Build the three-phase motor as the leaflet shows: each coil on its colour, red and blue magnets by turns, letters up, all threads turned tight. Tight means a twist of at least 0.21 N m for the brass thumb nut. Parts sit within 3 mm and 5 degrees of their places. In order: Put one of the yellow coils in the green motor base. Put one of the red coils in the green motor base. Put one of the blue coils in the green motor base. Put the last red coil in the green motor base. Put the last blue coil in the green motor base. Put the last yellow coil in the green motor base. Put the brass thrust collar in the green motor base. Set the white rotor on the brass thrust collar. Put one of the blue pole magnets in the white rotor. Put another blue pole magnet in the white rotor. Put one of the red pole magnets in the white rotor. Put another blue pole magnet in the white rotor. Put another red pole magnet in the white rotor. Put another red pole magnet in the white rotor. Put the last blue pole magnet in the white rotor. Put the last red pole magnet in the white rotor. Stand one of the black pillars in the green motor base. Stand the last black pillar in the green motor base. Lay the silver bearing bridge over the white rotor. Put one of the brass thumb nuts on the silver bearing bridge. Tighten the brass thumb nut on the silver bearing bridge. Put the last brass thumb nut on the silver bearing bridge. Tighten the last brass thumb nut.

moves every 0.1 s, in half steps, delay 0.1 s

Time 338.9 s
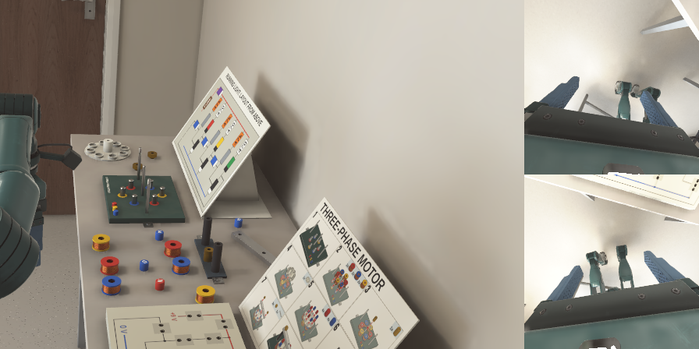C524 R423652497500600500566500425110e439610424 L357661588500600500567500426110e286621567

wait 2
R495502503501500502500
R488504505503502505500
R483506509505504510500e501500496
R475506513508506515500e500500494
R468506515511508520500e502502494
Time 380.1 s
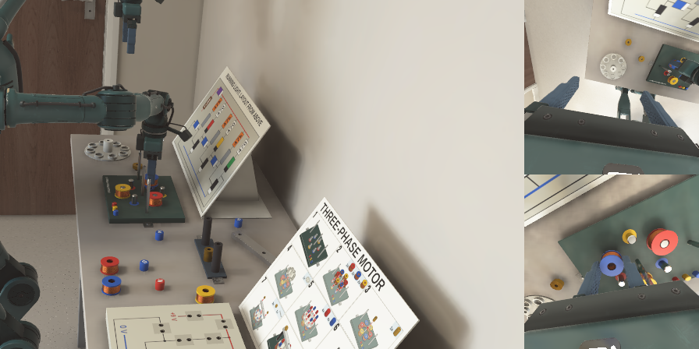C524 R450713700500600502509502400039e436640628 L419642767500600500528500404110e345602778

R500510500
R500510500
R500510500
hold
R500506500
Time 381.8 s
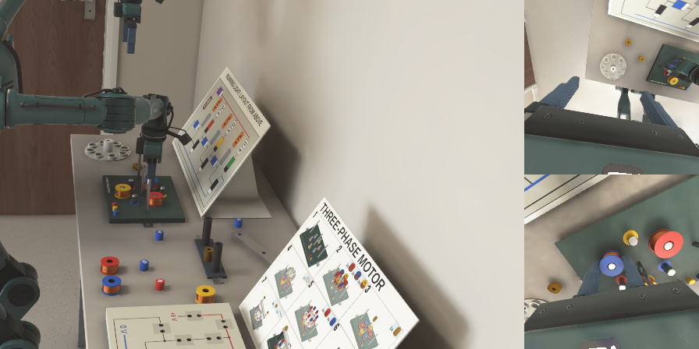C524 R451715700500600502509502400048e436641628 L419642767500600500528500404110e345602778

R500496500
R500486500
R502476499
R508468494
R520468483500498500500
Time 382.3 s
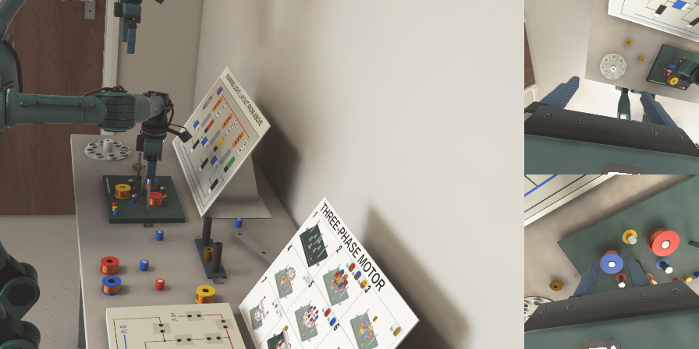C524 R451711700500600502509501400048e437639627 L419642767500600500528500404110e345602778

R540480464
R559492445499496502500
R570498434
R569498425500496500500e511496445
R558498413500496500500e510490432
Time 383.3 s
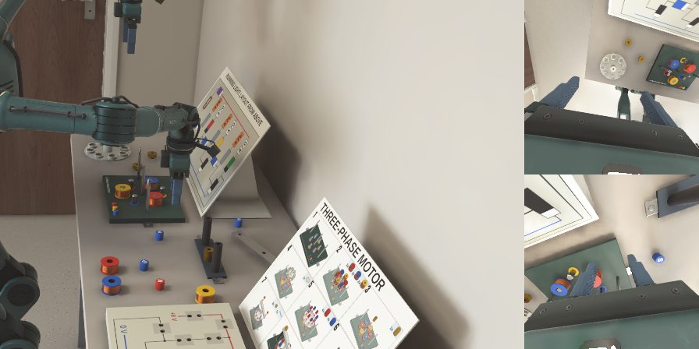C524 R469707661500600502516502401056e440635589 L419642767500600500528500404110e345602778

R454498403499496502500e473486398
R452498402499496502500e466484404
R454496403499496502500
R455496401498496501500
R455498401498496501500
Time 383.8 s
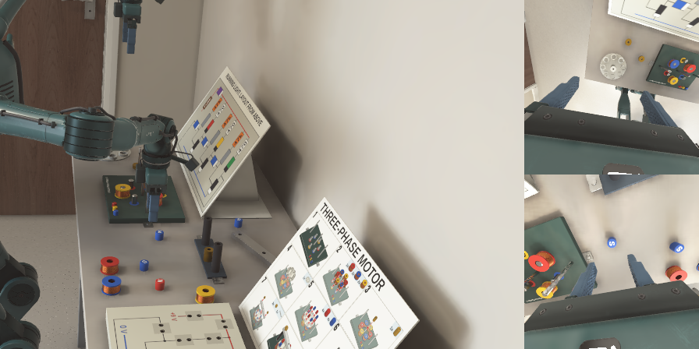C524 R458706635500600502520502402056e430633562 L419642767500600500528500404110e345602778

R454498403499496502500
R454498403500496500500
R457498408500496500500
R462498417499496502500
R468500432499496502500
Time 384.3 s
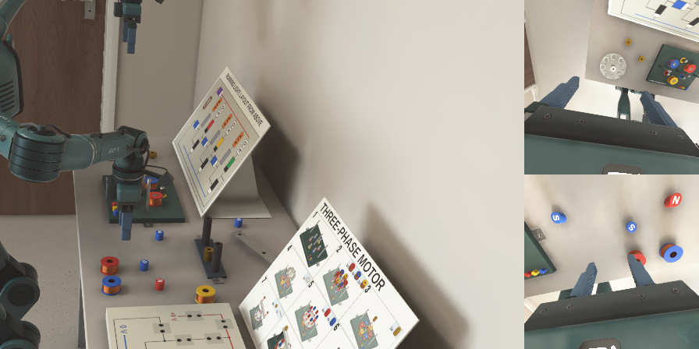C524 R446705609500600502524502403056e411635540 L419642767500600500528500404110e345602778

R479508452
R488516471
R495522488
R499520498
R500512500500498500500
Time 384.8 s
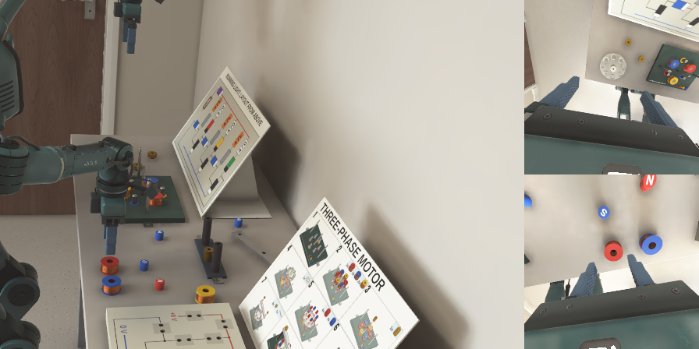C524 R443709599500600502525502403056e405637535 L419642767500600500528500404110e345602778

hold
R500500500
hold
R500504500
R505512497
R507524496
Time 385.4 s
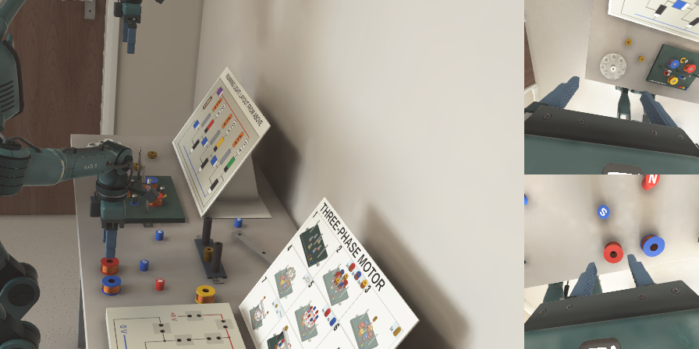C524 R443710599500600502526502404056e405638535 L419642767500600500528500404110e345602778

R506534495
R503538497e513502506
R502530499
R502518501
hold
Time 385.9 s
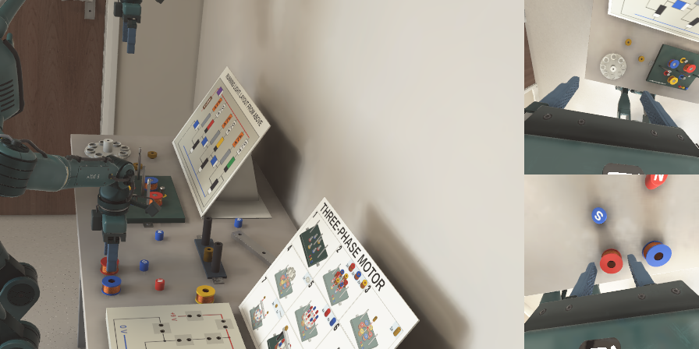C524 R444718598500600502526502403056e407639537 L419642767500600500528500404110e345602778

hold
R500500500500500500460
R500500500500500500460
R500500500500500500460
R500500500500500500460
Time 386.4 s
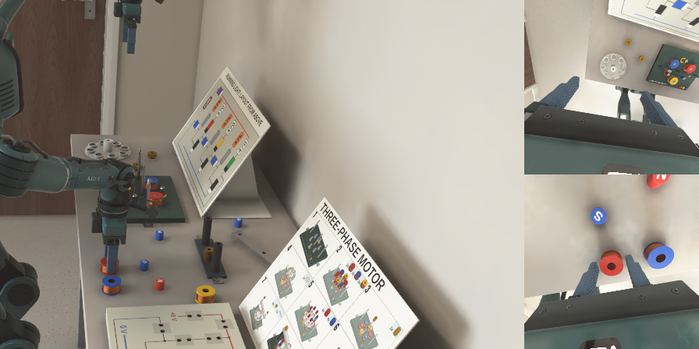C524 R444719598500600502526502403040e407639537 L419642767500600500528500404110e345602778

R500500500500500500490
R500500500500500500490
R500500500500500500490
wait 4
R500488500
R499474502500498500500
R500466515500494500500
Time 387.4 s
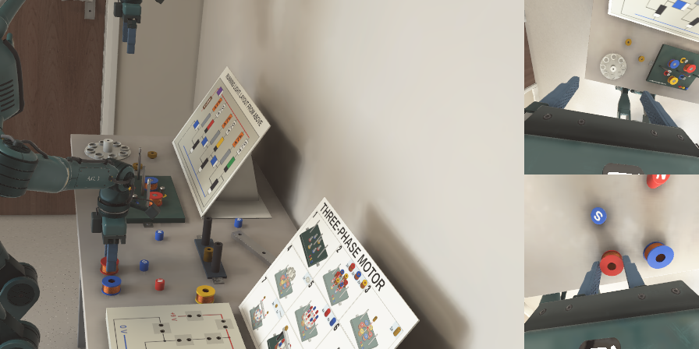C524 R444717598500600502526502404039e406638536 L419642767500600500528500404110e345602778

R499466531500492500500
R498470556498490499500
R497474579500488500500e559480547
R496474595500486500500
R497472599500486500500
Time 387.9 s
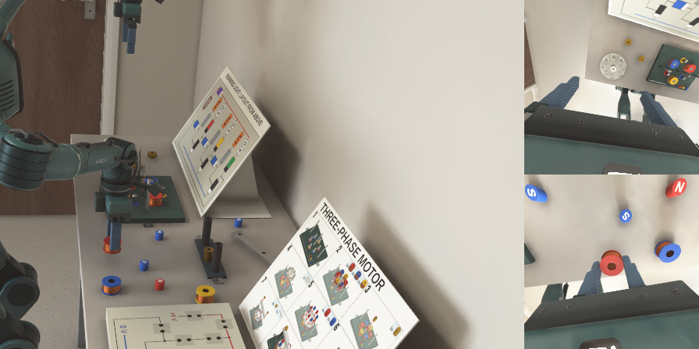C524 R443709612500600502535502406039e418634546 L419642767500600500528500404110e345601778

R496474601500484500500
R496474601500484500500
R496472601502486499500e552480583
R496472601502486499500e546478589
R496472601500484500500e541482592
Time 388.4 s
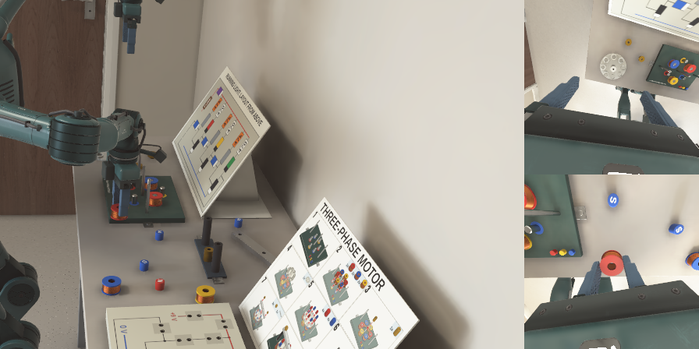C524 R441702640500600502547502412039e433630569 L419642767500600500528500404110e345602778

R496472601500484500500e535486592
R497474599501484498500e527490596
R496474601502484499500e520490598
R496474601502484501500e513488594
R498472602500486500500
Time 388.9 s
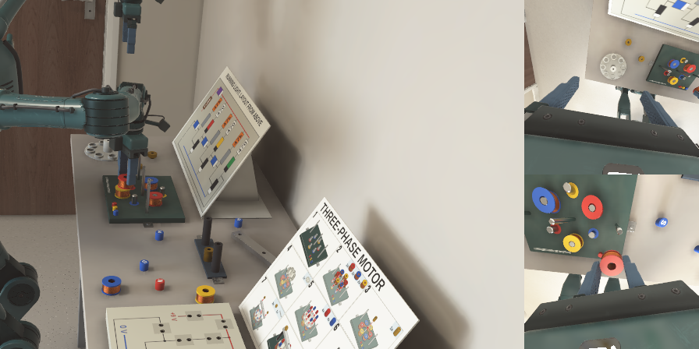C524 R440695667500600502560502420039e440626595 L419642767500600500528500404110e345602778

R496472601501486498500
R495476599502486499500
R497488587502486501500
R497504570500488500500
R499536546501490498500e493518550
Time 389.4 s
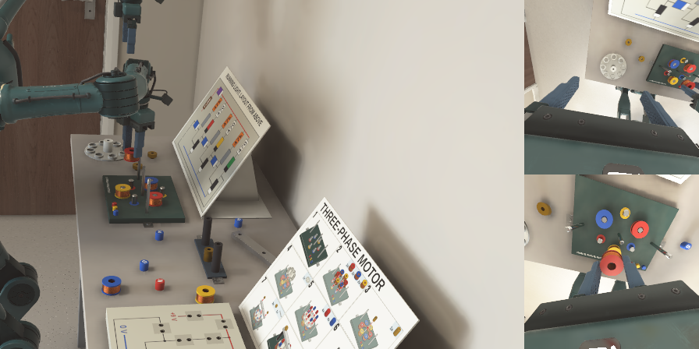C524 R438689692499600502570502429039e438627618 L419642767500600500528500404110e345602778

R499562525501488498500e497530530
R502570509502488501500e501536511
R501564502502492501500e502534509
R500546500500494500500
R498530499
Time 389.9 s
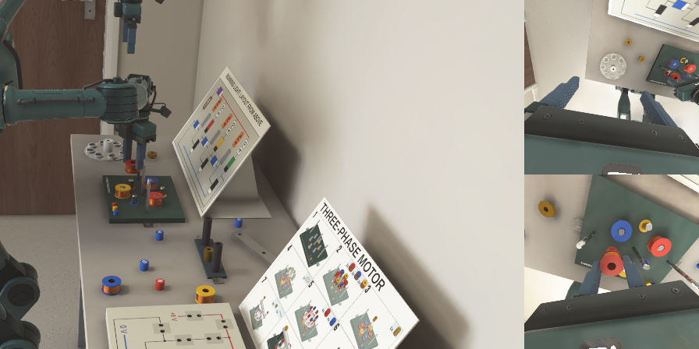C524 R438705697499600502576502435039e438635623 L419642767500600500528500404110e345601778

hold
R500502500
hold
R500500500
hold
R501504498
R501506498
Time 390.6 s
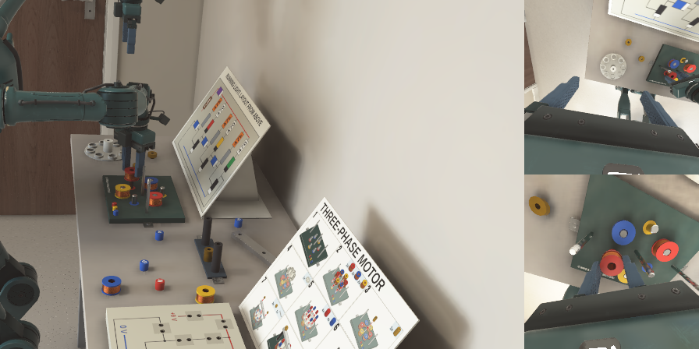C524 R438707697500600502577501436039e438636623 L419642767500600500528500404110e345601778

R501510498
R500510500
R500510500
R500512500
R500512500
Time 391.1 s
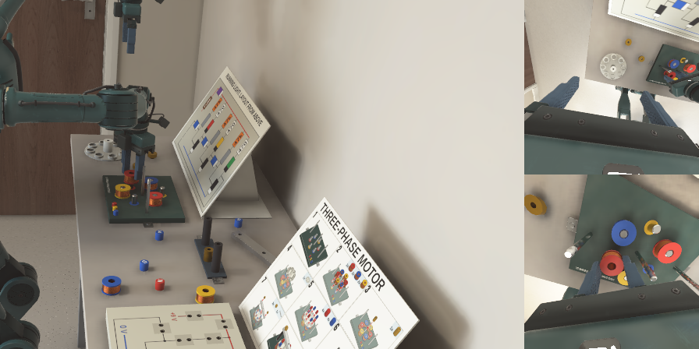C524 R438710697499600502577502436039e438638623 L419642767500600500528500404110e345601778

R500510500
R500510500
R500510500
R500510500
R500510500
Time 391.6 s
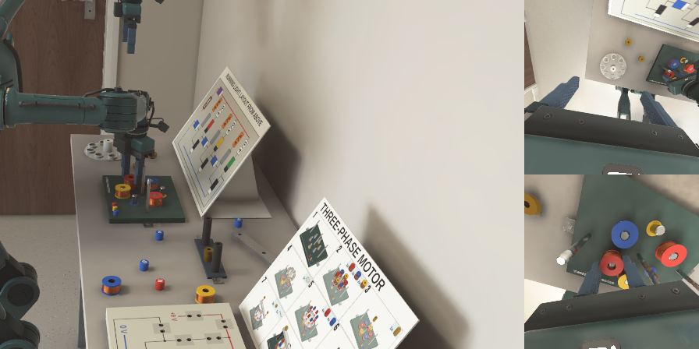C524 R438713697500600502577501436039e438640623 L419642767500600500528500404110e345601778

R500510500
R500510500
hold
hold
hold
R500500500
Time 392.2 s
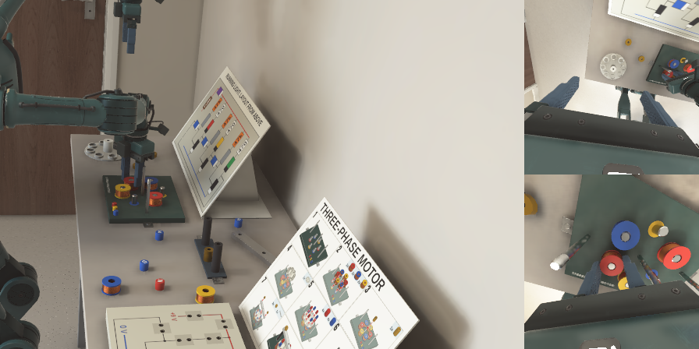C524 R438715697499600502577501436039e438640623 L419642767500600500528500404110e345601778

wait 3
R500500500500500500510
R500500500500500500509
hold
hold
R500496500
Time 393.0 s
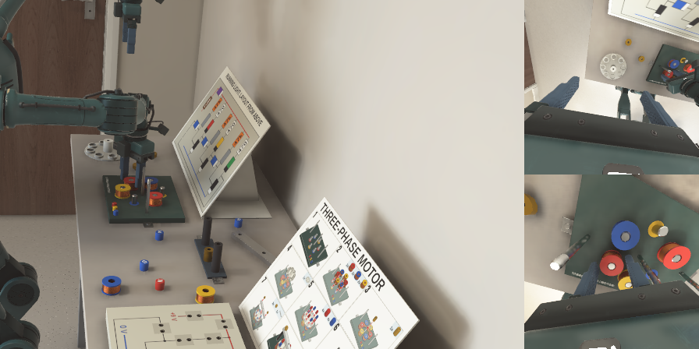C524 R438715697500600502577501436048e438640623 L419642767500600500528500404110e345601778

R500488500
R502468501500504500500
R502438501500508500500
R501414498500510500500
R499402496500512500500e500444487
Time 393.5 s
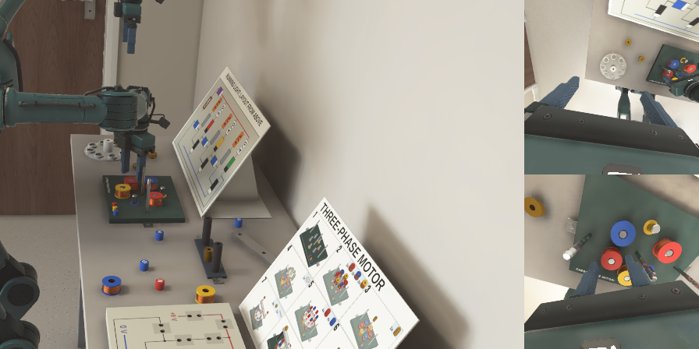C524 R438705697500600502574502433048e438634622 L419642767500600500528500404110e345601778

R500404485500512500500e500446479
R504420466500510500500e503454463
R505444441500510500500e505464441
R506474418500512500500
R505496401499512502500
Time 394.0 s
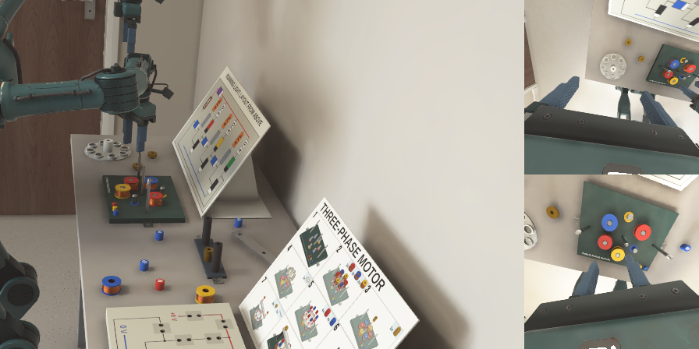C524 R439685688500600502567502426048e439623609 L419642767500600500528500404110e345601778

R505512395499512502500
R505518393498514501500
R505520395498514501500e487504400
R507518395500512500500e478504399
R507518395500512500500e471508401
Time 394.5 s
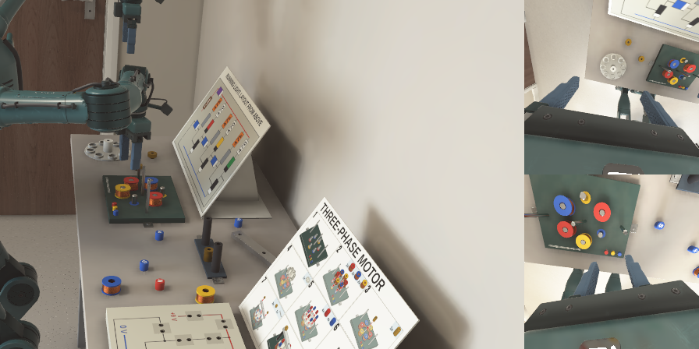C524 R441688660500600502557502418048e437625581 L419642767500600500528500404110e345601778

R505518395498512501508
R505518395498512501500
R505518395499512502500
R505518395499512502500
R506516397500512500500
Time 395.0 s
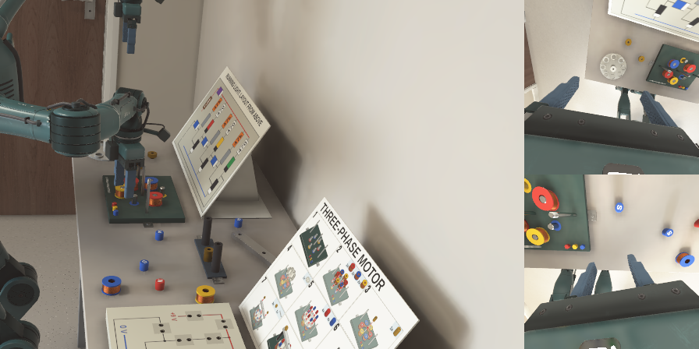C524 R443693632499600502548502412056e425630555 L419642767500600500528500404110e345601778

R506518397498512499500
R507518395498514501500e429514430
R505518395499514502500e425514437
R506516397500512500500
R506518397498512499500
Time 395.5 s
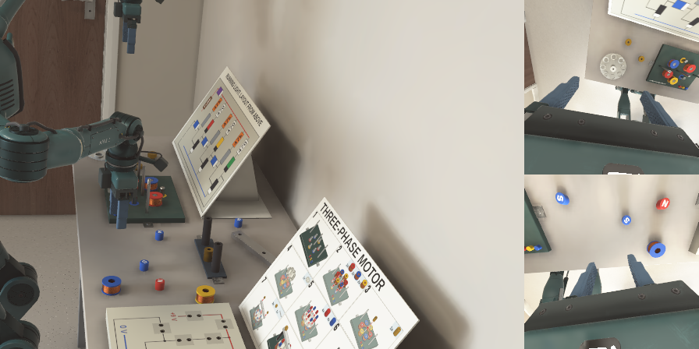C524 R445697603499600502537502407056e406635536 L419642767500600500528500404110e345601778

R506518404498512499500
R505518416500510500500
R503522434499508502500
R502534459498508501500
R501542482498506499500
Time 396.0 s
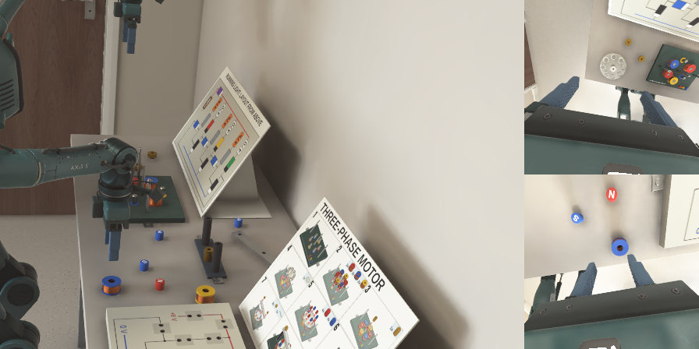C524 R447703581499600502528502404056e393638529 L419642767500600500528500404110e345601778

R500536494500504500500
R500522500500502500500
R501510502
hold
hold
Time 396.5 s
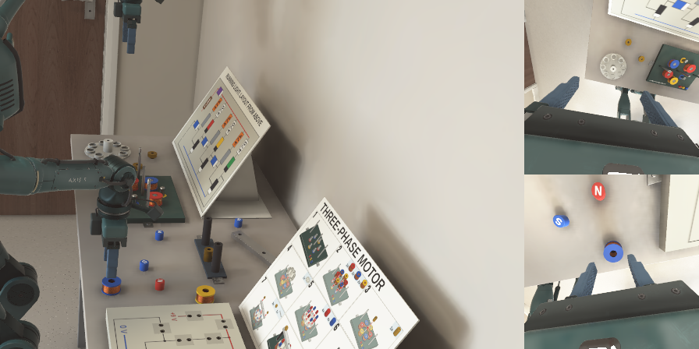C524 R447710580500600501526502403056e393639529 L419642767500600500528500404110e345601778

R503508497
R507520496
R507534496
R507540496
R503532497
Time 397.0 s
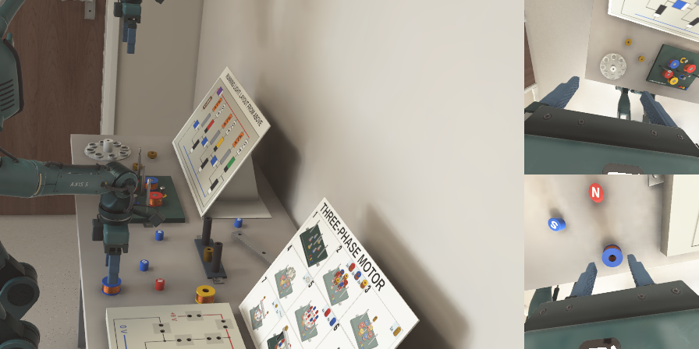C524 R448715579499600501526502403056e395639530 L419642767500600500528500404110e345601778

R502520499
R500510500
R499504502
hold
R500500500500500500460
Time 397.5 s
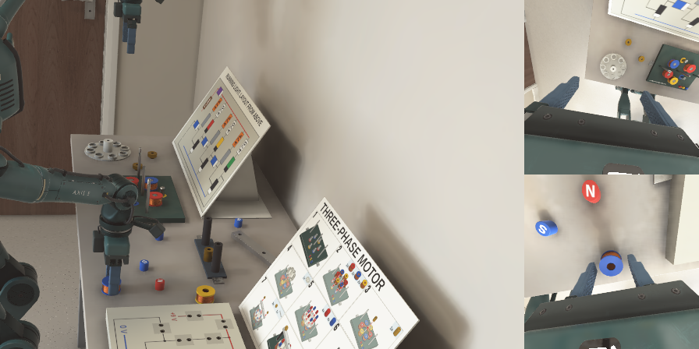C524 R449719579500600501526501403056e396639531 L419642767500600500528500404110e345601778

R500500500500500500460
R500500500500500500460
R500500500500500500460
R500500500500500500490
R500500500500500500490
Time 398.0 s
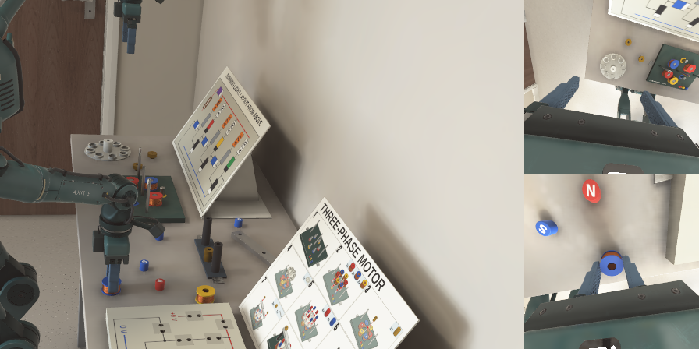C524 R449719579500600501526501403038e396639531 L419642767500600500528500404110e345601778

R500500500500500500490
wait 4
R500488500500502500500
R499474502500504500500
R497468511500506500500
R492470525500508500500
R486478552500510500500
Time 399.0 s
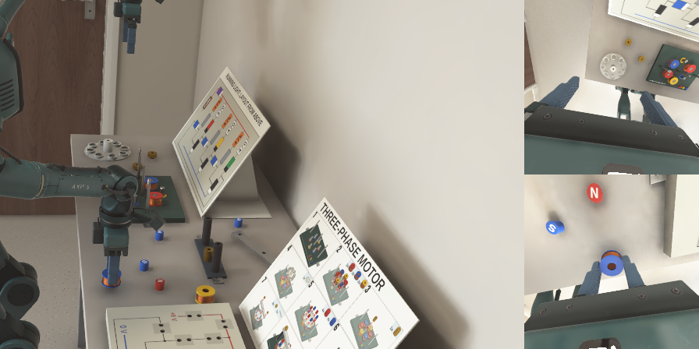C524 R448713582500600502522502402038e396639530 L419642767500600500528500404110e345601778

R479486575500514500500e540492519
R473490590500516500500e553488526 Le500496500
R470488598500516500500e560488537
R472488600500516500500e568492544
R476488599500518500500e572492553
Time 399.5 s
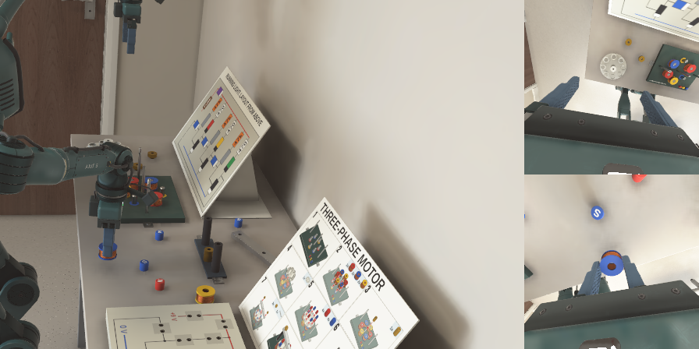C524 R441710605500600501508501400038e410637539 L419642767500600500528500404110e345601778

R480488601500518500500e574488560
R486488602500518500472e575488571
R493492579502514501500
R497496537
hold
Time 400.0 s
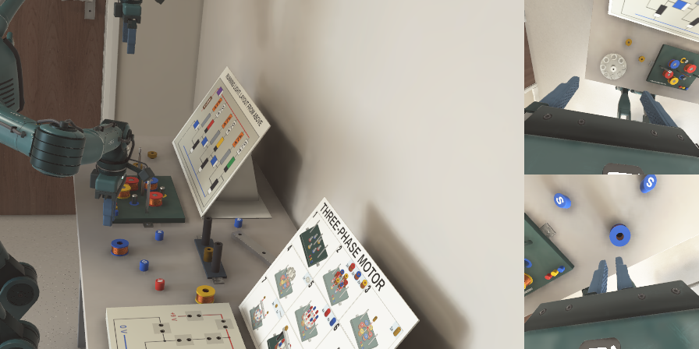C524 R437707627499600501495501400007e425635554 L419642767500600500528500404110e345601778

R501500498
hold
R500500500500500500540
R506502494500498500540
R517504484500498500540
